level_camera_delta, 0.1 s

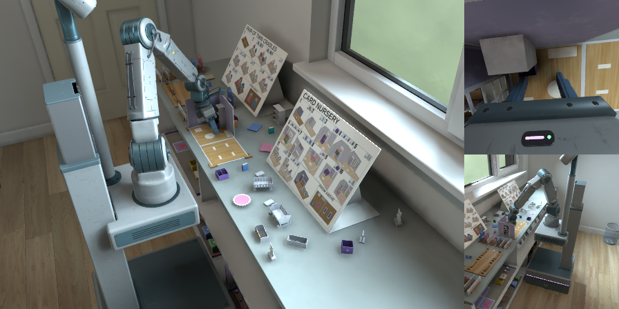R -130 970 1597, 22 97 9, 36 1 -93, 56. Base. Camera 1710, -3 57 82, 100 5 0

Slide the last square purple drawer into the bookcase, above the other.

R499500500500500500500 B500500500
